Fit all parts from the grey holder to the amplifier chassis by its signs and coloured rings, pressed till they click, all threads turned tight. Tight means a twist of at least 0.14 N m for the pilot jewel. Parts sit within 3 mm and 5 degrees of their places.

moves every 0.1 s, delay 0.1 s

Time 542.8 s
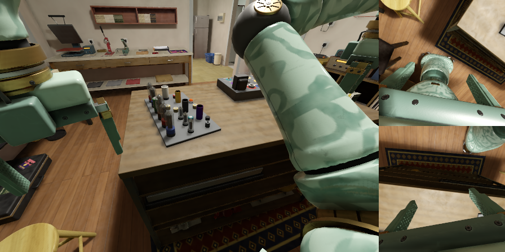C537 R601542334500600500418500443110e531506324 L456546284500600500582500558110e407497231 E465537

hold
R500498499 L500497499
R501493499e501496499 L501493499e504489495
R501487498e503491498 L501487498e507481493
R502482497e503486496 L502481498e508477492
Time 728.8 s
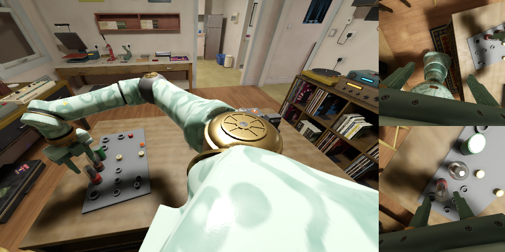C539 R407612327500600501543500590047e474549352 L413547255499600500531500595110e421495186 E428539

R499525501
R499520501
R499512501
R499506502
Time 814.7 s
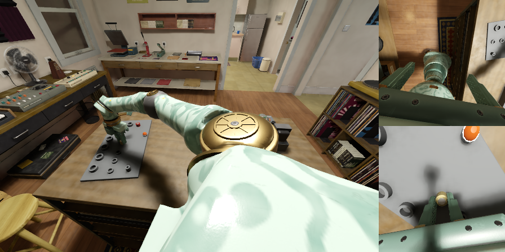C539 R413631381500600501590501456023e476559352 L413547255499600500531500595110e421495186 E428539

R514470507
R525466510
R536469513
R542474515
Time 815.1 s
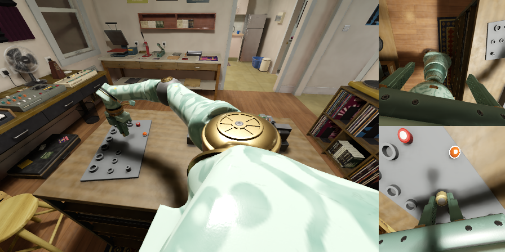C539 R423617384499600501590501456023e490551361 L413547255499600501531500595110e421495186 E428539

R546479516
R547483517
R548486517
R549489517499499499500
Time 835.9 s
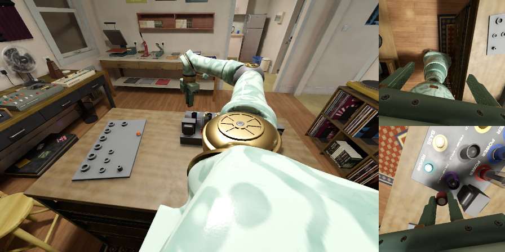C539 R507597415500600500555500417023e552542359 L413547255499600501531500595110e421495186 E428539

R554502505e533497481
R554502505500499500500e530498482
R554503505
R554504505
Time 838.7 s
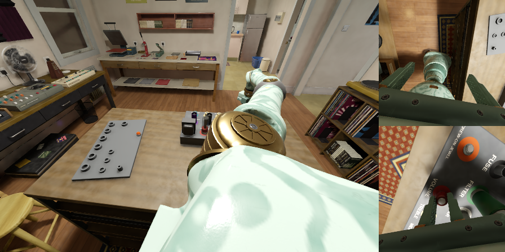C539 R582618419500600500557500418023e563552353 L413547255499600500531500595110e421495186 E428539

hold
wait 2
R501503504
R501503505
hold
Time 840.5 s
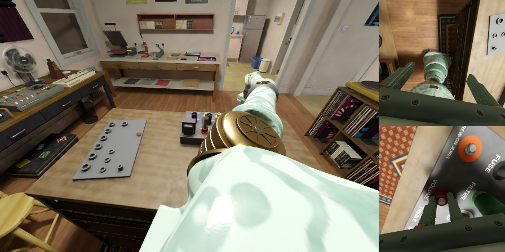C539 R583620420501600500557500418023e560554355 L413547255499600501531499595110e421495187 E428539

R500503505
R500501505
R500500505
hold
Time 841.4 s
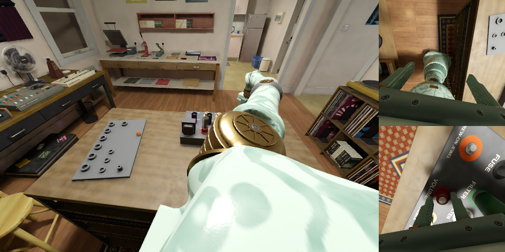C539 R582619420500600500557500418036e561553354 L413547255499600501531500595110e421495186 E428539

R501498504
R499487503
R492476502e520484487
R482467500
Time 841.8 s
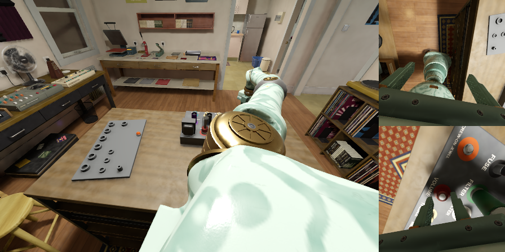C539 R581615419500600500557500418036e563550353 L413547255499600500531500595110e421495186 E428539

R471467498
R460472496
R452479495
R448486494
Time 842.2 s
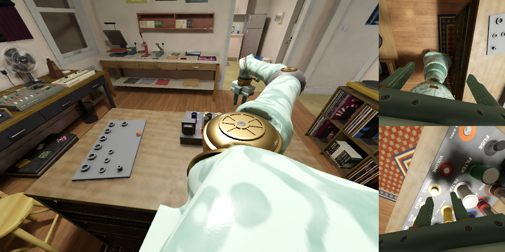C539 R564600417501600501557500418036e570541348 L413547255499600500531500595110e421495186 E428539

R448491493e504496496
R447495493e501499498
R446497493e496501504
R446499493
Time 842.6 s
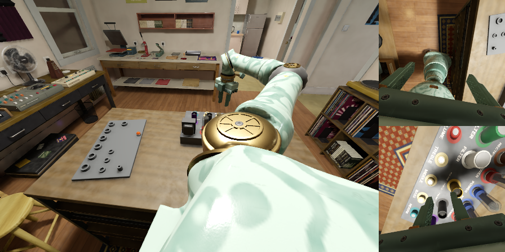C539 R544596414501600501557500418036e569540348 L413547255499600500531500595110e421495186 E428539

R446501493
R447502493499499501500
R447503493
R447505493
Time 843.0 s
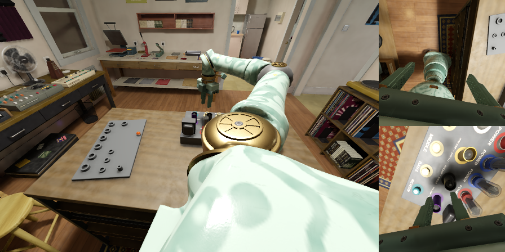C539 R521596410500600500557500418036e563540353 L413547255499600500531500595110e421495186 E428539

R447506494500500500503
R447506494
R447506493
R447507493
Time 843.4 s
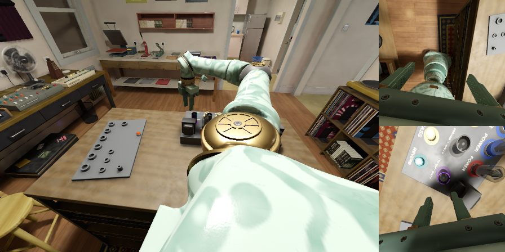C539 R494598406501600500557500418039e548542361 L413547255499600500531500595110e421495186 E428539

R447508493
R448509494
R448510494500499501500
R447511493e462503507
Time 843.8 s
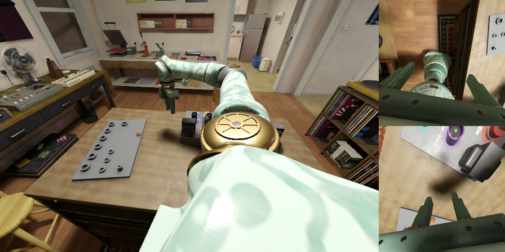C539 R471601403500600500558500418039e531546366 L413547255499600500531500595110e421495186 E428539

R448512493
R448513494
R450518494
R450521494
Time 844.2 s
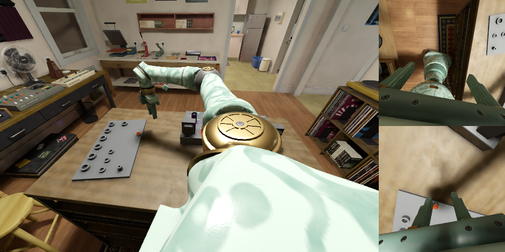C539 R449607399500600499558499419039e510548366 L413547255499600500531500595110e421495186 E428539

R454525495
R460531495
R470532497
R483530500
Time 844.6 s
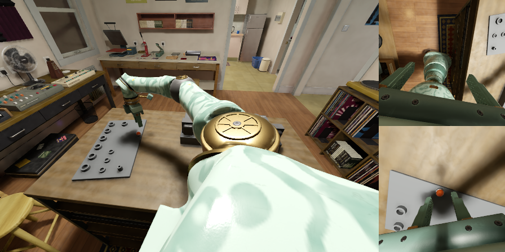C539 R431619396500600499558499419039e492554361 L413547255499600500531500595110e422495186 E428539

R493523502
R498513503
hold
hold
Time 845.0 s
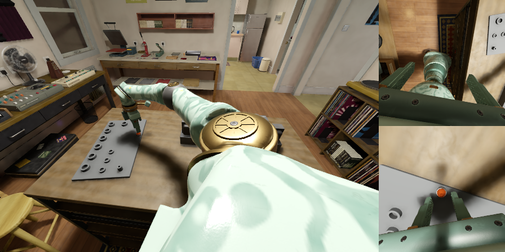C539 R430625396500600500558500419039e489557360 L413547255499600500531500595110e421495186 E428539

R499502502
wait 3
R498502502
R497502501
hold
hold
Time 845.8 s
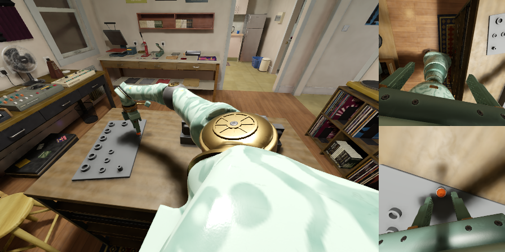C539 R430625396500600500558500419039e489557360 L413547255499600500531500595110e421495186 E428539

hold
R499509503
R499517504
R498520504
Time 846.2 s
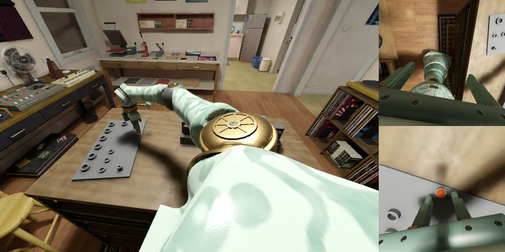C539 R430627396500600500558500419039e489558359 L413547255499600501531500595110e421495186 E428539

R498518503
R498513502
hold
hold
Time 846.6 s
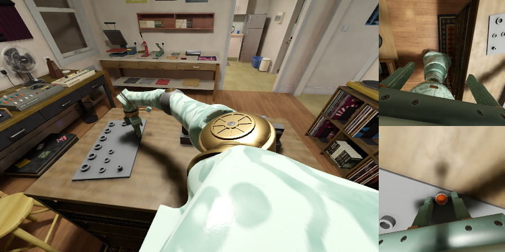C539 R430633396500600500558500419039e486562358 L413547255499600500531500595110e421495186 E428539

R499502503500500500461
hold
hold
R498502502
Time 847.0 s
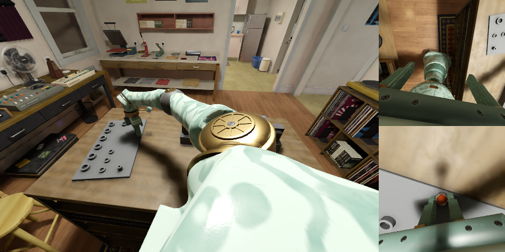C539 R430633396500600500558500419024e487562358 L413547255499600500531500595110e421495186 E428539

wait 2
R498492503
R500481503
R506469503
R512461504
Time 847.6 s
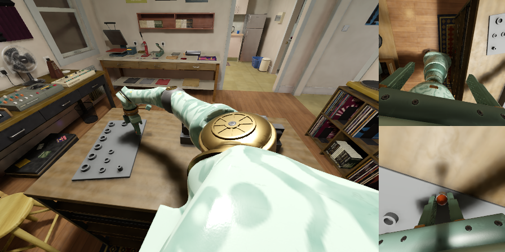C539 R430627396500600500558500419024e491557360 L413547255499600500531500595110e422495186 E428539

R519458505
R524459505
R528461505
R529462506
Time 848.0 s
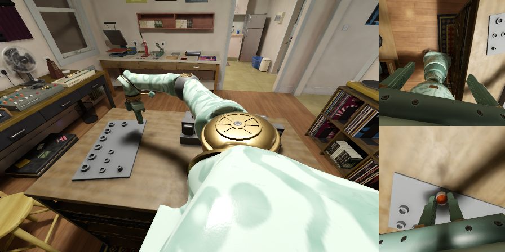C539 R440608398499600501558501419024e505548365 L413547255499600500531500595110e421495186 E428539

R529465506
R528470505
R524481505
R519491505
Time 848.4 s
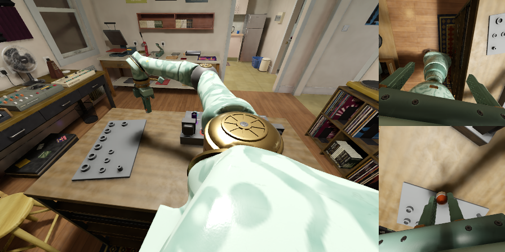C539 R453593399499600500558501419024e517544367 L413547255499600500531500595110e421495186 E428539

R510494504
R503493502
R499495501
R499499502
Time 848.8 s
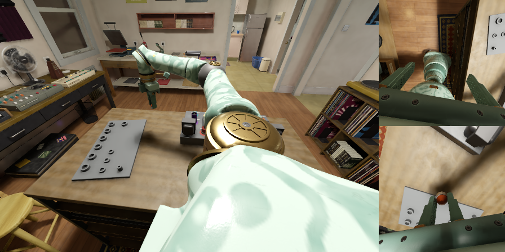C539 R457589399500600500558500419024e519543367 L413547255499600500531500595110e421495186 E428539

hold
hold
hold
B493498499
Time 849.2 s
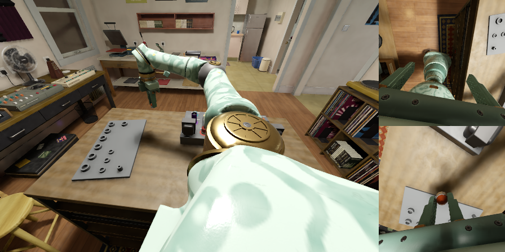C539 R457589399500600500558500419024e519543367 L413547255499600500531500595110e421495186 E428539

B482496497
B471493496
B461491494
B453489493
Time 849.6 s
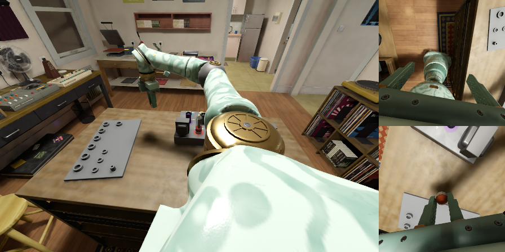C539 R457589399500600500558500419024e519543367 L413547255499600501531500595110e422495186 E428539

B449488492
B448488492
B450489492
B456490493
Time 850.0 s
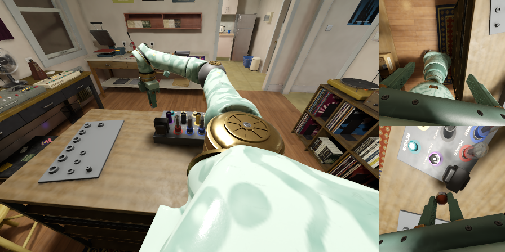C539 R457589399500600500558500419024e516543367 L413547255499600500531500595110e418495186 E428539

B465492494
B475495496
B487497498
hold
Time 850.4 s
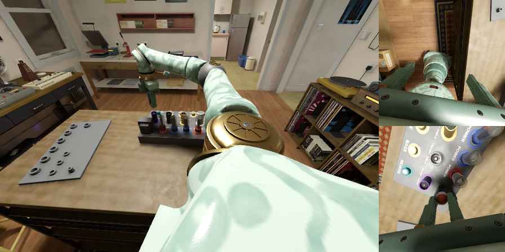C539 R456589399499600500558500419024e518543367 L413547255499600501531500595110e420495186 E428539

hold
hold
hold
hold
